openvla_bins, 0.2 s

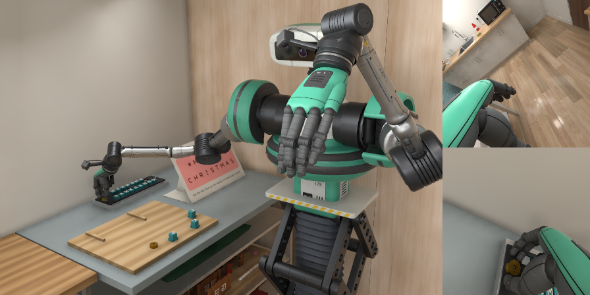R -443 187 1789, 4 96 29, -61 -20 76, 31, tips 15 24 125, 24 72 125, 6 69 125, -10 40 61, -22 39 56. L 129 13 737, 3 95 30, 61 -26 75, 96, tips 15 12 123, 21 -106 124, 4 -106 125, -13 -107 122, -28 -104 102. Base. Camera 728, -3 -96 -29

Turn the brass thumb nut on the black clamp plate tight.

129 128 128 127 64 108 84 128 129 127 128 128 128 128 128 128 128 128 128 128 128 129 128 128 128 128 128 128 255 128 128 128 128 128 128 128 128 128 128 128 128 128 128 128 128 128 128
